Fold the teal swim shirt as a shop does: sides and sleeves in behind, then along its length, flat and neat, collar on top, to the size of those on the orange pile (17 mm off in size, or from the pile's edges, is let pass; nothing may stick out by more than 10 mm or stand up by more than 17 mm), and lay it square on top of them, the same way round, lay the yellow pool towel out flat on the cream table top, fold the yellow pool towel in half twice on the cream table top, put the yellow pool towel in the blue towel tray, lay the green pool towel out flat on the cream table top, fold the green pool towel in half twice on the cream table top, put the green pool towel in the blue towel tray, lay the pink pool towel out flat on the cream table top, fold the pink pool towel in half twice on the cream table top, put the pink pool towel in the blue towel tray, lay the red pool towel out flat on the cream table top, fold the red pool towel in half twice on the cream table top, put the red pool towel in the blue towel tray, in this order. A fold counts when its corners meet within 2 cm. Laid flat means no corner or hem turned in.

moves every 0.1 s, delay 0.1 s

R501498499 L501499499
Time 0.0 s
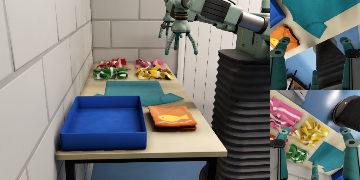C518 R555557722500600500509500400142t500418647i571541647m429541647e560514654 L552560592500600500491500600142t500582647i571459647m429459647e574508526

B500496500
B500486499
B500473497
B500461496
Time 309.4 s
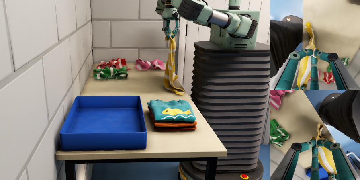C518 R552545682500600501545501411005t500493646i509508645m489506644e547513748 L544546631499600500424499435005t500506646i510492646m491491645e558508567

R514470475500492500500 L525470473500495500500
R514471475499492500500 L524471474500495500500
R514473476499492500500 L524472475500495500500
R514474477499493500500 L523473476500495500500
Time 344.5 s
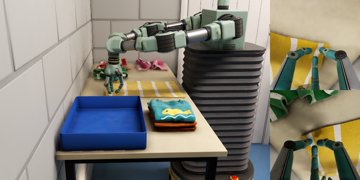C518 R464617664494600496576502435023t500478645i516510644m485508644e524548709 L467616607496600500436498423030t500526647i519489647m481489646e533546577

R499499502501500499500t500497501 L494496499
R499499502 L496497500500500498500
L498497499
R501498501
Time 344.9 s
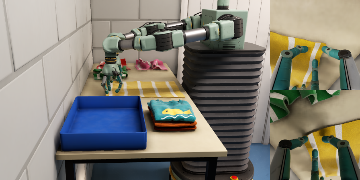C518 R463618665495600497576502435045t500469647i526515646m474515646e524548705 L465616606499600500436500423045t500530646i526485646m474485646e531545582

R502498501500500500500
hold
hold
L502498501
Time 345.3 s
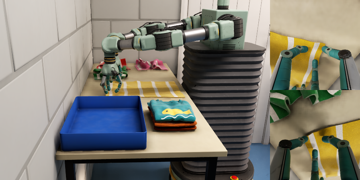C518 R462618665495600497576502435045t500469647i526516646m474515646e525548704 L464616606500600500436500423045t500530646i526485646m474485646e531545584

hold
hold
hold
R502499501
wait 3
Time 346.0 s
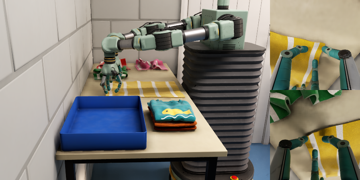C518 R462618665495600497576502435045t500469647i526516646m474515646e525548704 L464616606500600500436500423045t500530646i526485646m474485646e531545584

R502497500
R502495501 L502499500
R502493501
R502491501500500499500 L501500500
R502492501
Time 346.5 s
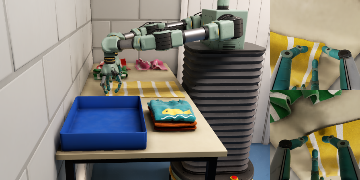C518 R462617665495600497576502436045t500469647i526516646m474515646e525547704 L464616606500600500436500423045t500530646i526485646m474485646e531545584

R502493501
R503495501 L502499501
hold
hold
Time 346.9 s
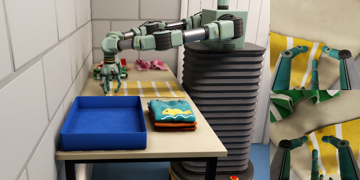C518 R462615665496600497576501436045t500469647i526516646m474515646e524546703 L464616606500600500436500423045t500530646i526485646m474485646e531545585

hold
R502501501 L502501500
R501504500 L503503500
R500508499 L503506500
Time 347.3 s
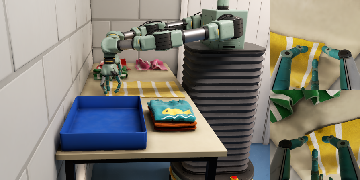C518 R462615665496600497576501436045t500469647i526516646m474515646e524546703 L463616606500600500436500423045t500530646i526485646m474485646e531545585

R499510499 L503507500
R500510499499500499500 L503507500
R501508499 L502506500
R502505500
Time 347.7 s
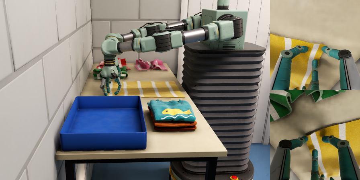C518 R460619664497600497576500436045t500469647i526516646m474515646e525548697 L464619606500600500436500423045t500530646i526485646m474485646e531547586

L502501500
hold
hold
L503498501
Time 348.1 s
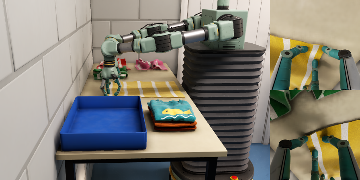C518 R460620663497600496577500436045t500469647i526516646m474515646e527548691 L463620606500600500436500423045t500530646i526485646m474485646e531548586

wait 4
L503497500
hold
hold
hold
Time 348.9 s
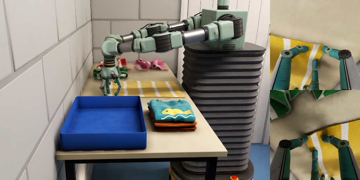C518 R460620663497600497577500436045t500469647i526516646m474515646e527548691 L464620606500600500436500423045t500530646i526485646m474485646e531548586

hold
R505499502 L503500501
R505501502 L503502501
R505503501 L503504501
R506503502 L503504501
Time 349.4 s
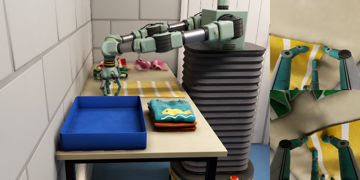C518 R460621664497600496576500436045t500469647i526516646m474515646e527549690 L464620606500600500436500423045t500530646i526485646m474485646e531548586

R506504502 L503504501
R506504502 L503505500
R506503502 Li500500501
hold
